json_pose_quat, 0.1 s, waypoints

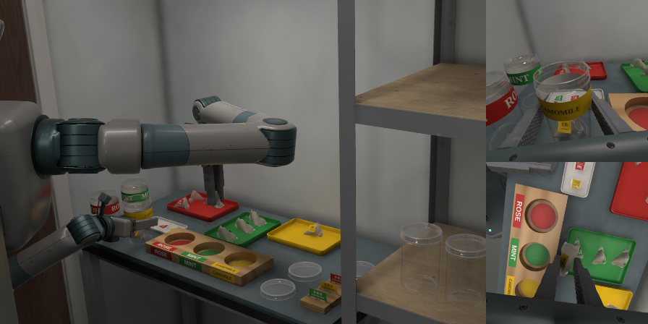R 521 -436 152, 0 -1 -100, 87 -50 0, 25. L 562 -202 72, 90 -34 -27, -36 -93 0, 79. Base. Camera -1295 -773 871, 94 13 -32, 12 -99 -6
{"right": {"position": [0.521, -0.436, 0.152], "rotation": [0.003, 0.866, 0.500, -0.002], "gripper": 0.025}, "left": {"position": [0.562, -0.202, 0.072], "rotation": [0.110, 0.783, -0.145, 0.595], "gripper": 0.079}, "base": [0.000, 0.000, 0.000]}

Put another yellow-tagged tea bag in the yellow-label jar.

{"right": {"position": [0.532, -0.328, 0.176], "rotation": [-0.002, 0.865, 0.502, -0.002], "gripper": 0.023}, "left": {"rotation": [0.111, 0.782, -0.148, 0.596], "gripper": 0.065}}
